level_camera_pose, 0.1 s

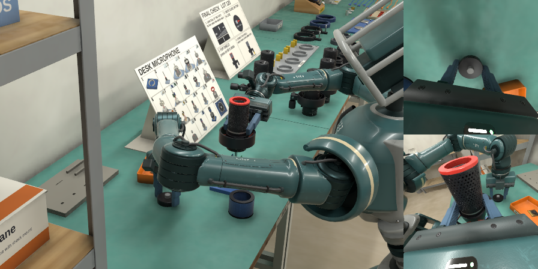R 117 619 1351, -41 25 -88, -91 0 42, 53. L -66 779 1249, 0 100 0, -74 0 67, 53. Base. Camera 795, 1 43 90, 100 -3 0
R529655588459525412409500542053 L483695562500600500426500567053 B500500500

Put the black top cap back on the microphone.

R529655588459525412409500542044 L483693562500600500426500567043
